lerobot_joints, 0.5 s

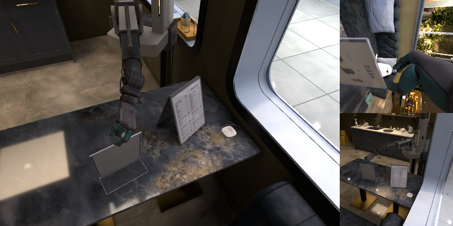R joints -31 93 204 -31 -39 -26, 820 358 340, 63 -44 -64, 59 81 2, 36, tips 15 22 122, 24 73 123, 6 73 123, -9 31 79, -18 33 70. Torso joints 697. Camera 1211 704 1024, -64 -22 -74, -36 93 3
{"j1.pos": -30.8, "j2.pos": 92.6, "j3.pos": 204.1, "j4.pos": -31.2, "j5.pos": -38.8, "j6.pos": -25.9, "grip.pos": 39, "thumb_x.pos": 14.7, "thumb_y.pos": 21.9, "thumb_z.pos": 121.6, "index_x.pos": 23.5, "index_y.pos": 73.3, "index_z.pos": 123.1, "middle_x.pos": 6.0, "middle_y.pos": 73.2, "middle_z.pos": 122.8, "ring_x.pos": -9.0, "ring_y.pos": 31.3, "ring_z.pos": 78.6, "little_x.pos": -18.4, "little_y.pos": 32.7, "little_z.pos": 70.5, "t1.pos": 696.8}

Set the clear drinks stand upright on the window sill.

{"j1.pos": -30.5, "j2.pos": 88.3, "j3.pos": 193.8, "j4.pos": -33.9, "j5.pos": -35.0, "j6.pos": -22.4, "grip.pos": 30, "thumb_x.pos": 14.9, "thumb_y.pos": 26.8, "thumb_z.pos": 121.5, "index_x.pos": 23.5, "index_y.pos": 68.4, "index_z.pos": 122.6, "middle_x.pos": 6.0, "middle_y.pos": 68.9, "middle_z.pos": 122.3, "ring_x.pos": -9.1, "ring_y.pos": 30.8, "ring_z.pos": 76.9, "little_x.pos": -17.6, "little_y.pos": 32.3, "little_z.pos": 69.6, "t1.pos": 696.8}
